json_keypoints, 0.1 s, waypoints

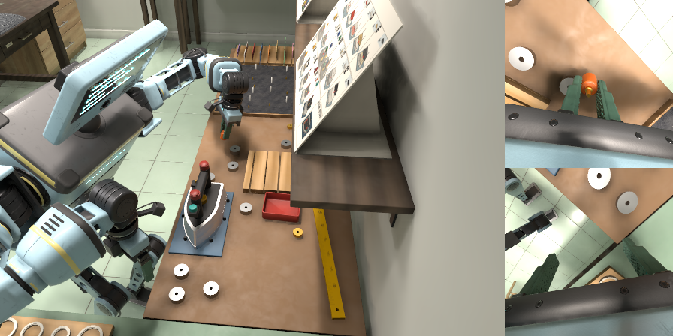R 405 -200 109, -1 0 -100, 95 -30 -1, 97. L 341 396 78, -22 -3 -97, -69 71 13, 22. Base. Camera 882 -586 862, -31 70 -65, 92 40 -1
{"right": {"points": [406.0, -199.8, 229.5, 348.9, -182.3, 110.0, 460.8, -217.2, 108.9]}, "left": {"points": [367.1, 399.8, 195.0, 326.0, 410.6, 80.8, 355.2, 380.7, 75.2]}, "base": [0.0, 0.0, 0.000]}

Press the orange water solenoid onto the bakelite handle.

{"right": {"points": [405.8, -200.2, 229.3, 349.0, -183.0, 109.7, 461.2, -217.3, 109.0]}, "left": {"points": [347.4, 308.1, 217.3, 307.2, 309.9, 103.8, 319.6, 294.4, 100.9]}, "base": [-0.1, 0.3, -0.001]}
